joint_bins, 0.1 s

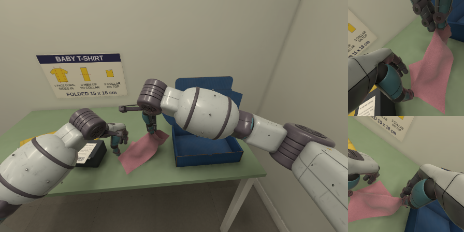R joints 98 25 -70 105 39 -90 66, 765 48 943, 0 0 -100, 100 6 0, 0, tips 20 48 154, 32 63 155, 6 62 154. L joints 67 42 -38 110 37 -80 34, 756 199 853, 0 1 -100, -99 16 0, 53, tips 22 -21 153, 30 -94 154, 6 -94 155. Torso joints 411. Base. Head -5 35. Camera 233 -8 1380, 82 -7 -57, -9 -100 0

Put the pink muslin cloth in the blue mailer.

128 128 128 128 128 128 128 0 128 128 128 128 128 128 128 128 128 127 127 127 128 124 127 131 113 128 128 128 128 128 128 128 128 128 128 128 128 128 128 128
